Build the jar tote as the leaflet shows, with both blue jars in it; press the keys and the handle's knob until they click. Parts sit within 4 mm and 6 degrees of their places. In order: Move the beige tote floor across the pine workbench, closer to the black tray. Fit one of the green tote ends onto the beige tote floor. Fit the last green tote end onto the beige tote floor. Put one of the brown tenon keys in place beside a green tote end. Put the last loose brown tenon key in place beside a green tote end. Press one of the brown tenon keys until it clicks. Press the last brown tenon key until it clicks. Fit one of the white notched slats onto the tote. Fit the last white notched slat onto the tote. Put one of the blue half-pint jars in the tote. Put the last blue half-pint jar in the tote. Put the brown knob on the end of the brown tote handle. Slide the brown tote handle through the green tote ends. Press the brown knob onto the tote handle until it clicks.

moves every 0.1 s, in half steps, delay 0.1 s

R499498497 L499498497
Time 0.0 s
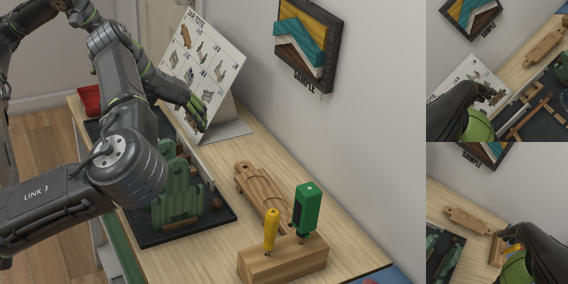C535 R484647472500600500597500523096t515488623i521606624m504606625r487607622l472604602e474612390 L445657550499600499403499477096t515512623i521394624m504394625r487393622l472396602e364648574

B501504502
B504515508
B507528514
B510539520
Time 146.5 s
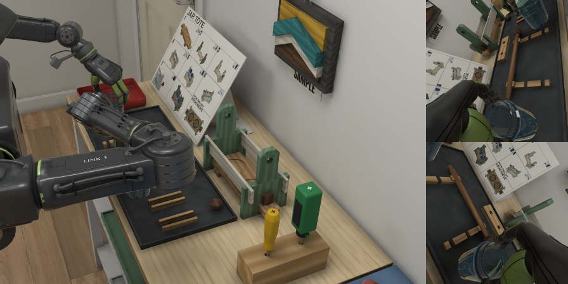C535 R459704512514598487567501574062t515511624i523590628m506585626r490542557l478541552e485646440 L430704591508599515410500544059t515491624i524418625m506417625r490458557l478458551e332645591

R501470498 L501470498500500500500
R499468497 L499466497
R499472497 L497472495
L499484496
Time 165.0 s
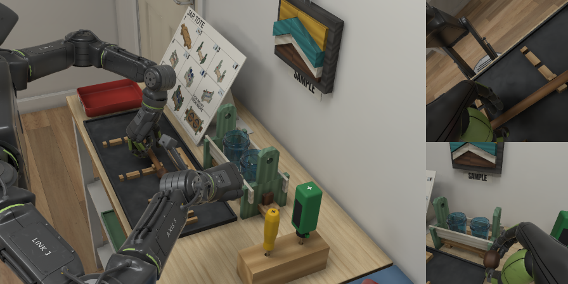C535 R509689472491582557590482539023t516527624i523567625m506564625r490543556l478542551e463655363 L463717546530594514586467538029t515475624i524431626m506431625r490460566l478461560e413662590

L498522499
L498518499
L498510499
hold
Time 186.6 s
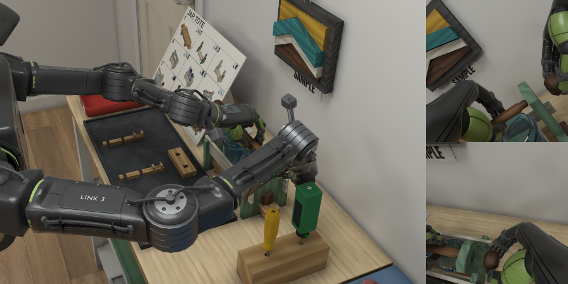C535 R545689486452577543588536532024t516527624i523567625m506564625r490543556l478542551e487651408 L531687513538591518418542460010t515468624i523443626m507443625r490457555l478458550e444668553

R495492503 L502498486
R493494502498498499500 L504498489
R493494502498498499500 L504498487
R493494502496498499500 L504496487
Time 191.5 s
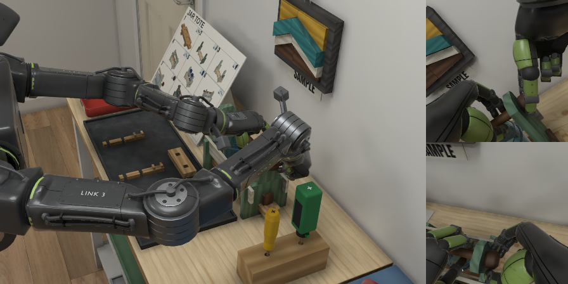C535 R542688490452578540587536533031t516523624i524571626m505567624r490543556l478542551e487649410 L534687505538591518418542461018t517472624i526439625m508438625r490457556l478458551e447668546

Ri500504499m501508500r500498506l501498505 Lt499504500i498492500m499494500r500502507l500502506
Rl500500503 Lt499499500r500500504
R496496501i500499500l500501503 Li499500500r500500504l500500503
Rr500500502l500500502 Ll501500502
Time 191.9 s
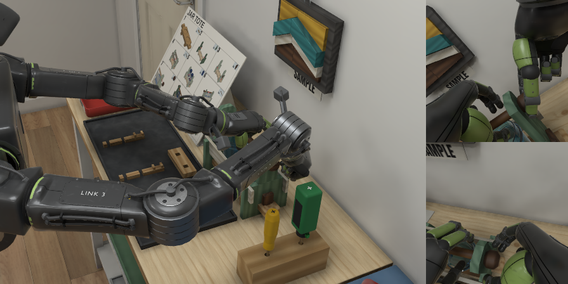C535 R542688491452578540587536533047t515516624i524577625m506578625r490540563l478540556e487649410 L535688506538591518418542461033t516478624i524429625m507429625r490459563l478461557e447668546

Rr500500502 L497498503r500500502
Rr500500502
Rr500500502l501500501 Lr500501501l500500501
Lr500501501
Rl500500501
R500490500l500499501 L494490500
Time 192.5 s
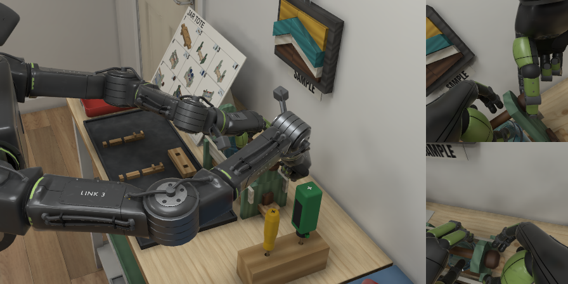C535 R542688490452578540587536533047t515516624i524577625m506578625r490540566l479540559e487649410 L534688506538591518418542461032t515477624i524429625m507430625r490460566l479461559e447668546

R507476498 L489476496
R513464498 L482468498e503482505
R513460498 L474470502
R509454492499500502500 L462472519499502502500
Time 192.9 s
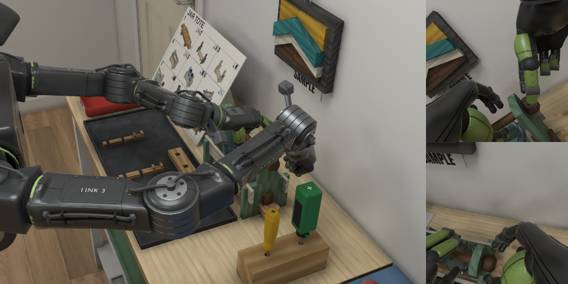C535 R544683490452578540587536533047t515516624i524577625m506578625r490540566l479539560e487647412 L532683505538591518418542461032t515477624i524429625m507430625r490460566l479461559e447666546

R506448483 L443474538
R502438475 L429474550499504502500
R496430467 L419474553
R494436468 L417474553498500506500e466496565
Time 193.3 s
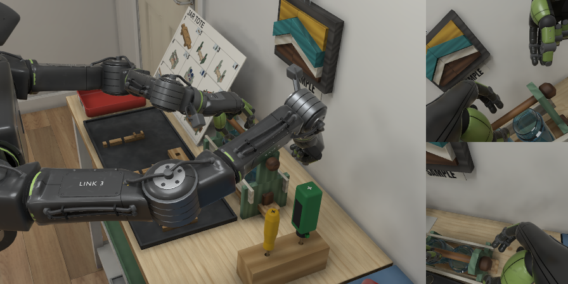C535 R546671486452578540587537533047t515516624i524577625m506578625r490540566l479539560e487642413 L520678513537591517417541462032t515477624i524429625m507430625r490460566l479461559e443666557

R493454477 L421476548497498509500e469490555
R494474485 L435480537497496509500
L453484527497496508500
L472490516498498506500
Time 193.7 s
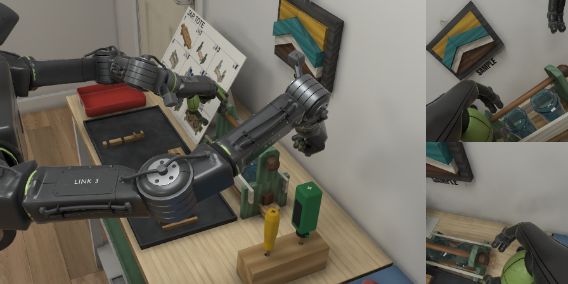C535 R545663481452578540587537533047t515516624i524577625m506578625r490540566l479539560e486638411 L505674522533593516416536460032t515477624i524429625m507430625r490460566l479461559e436665568

R497498501501500498500
L495498503
hold
hold
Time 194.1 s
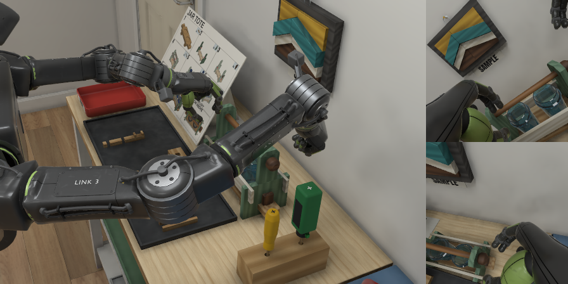C535 R545663481452578541587536533047t515516624i524577625m506578625r490540566l479539560e486638410 L502673523531594515415534460032t515477624i524429625m507430625r490460566l479461559e435665570

hold
R496498501
L498496499
hold
L498498499
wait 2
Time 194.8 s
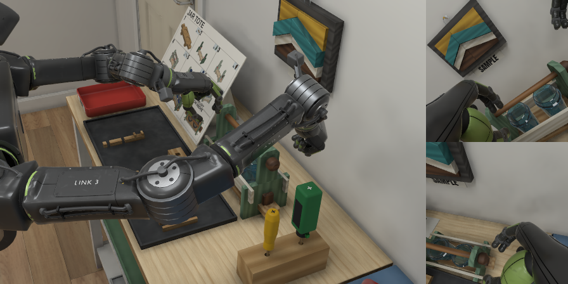C535 R545663481452578541587536533047t515516624i524577625m506578625r490540566l479539560e486638410 L502673523531594515415534460032t515477624i524429625m507430625r490460566l479461559e435665570

hold
hold
hold
hold
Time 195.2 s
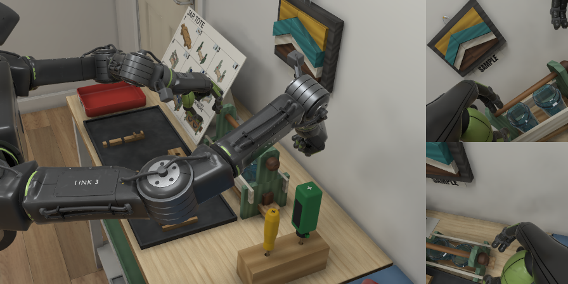C535 R545663481452578541587536533047t515516624i524577625m506578625r490540566l479539560e486638410 L502673523531594515415534460032t515477624i524429625m507430625r490460566l479461559e435665570

hold
hold
hold
hold
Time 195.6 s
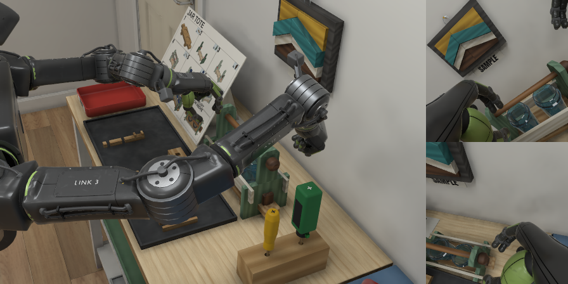C535 R545663481452578541587536533047t515516624i524577625m506578625r490540566l479539560e486638410 L502673523531594515415534460032t515477624i524429625m507430625r490460566l479461559e435665570

done
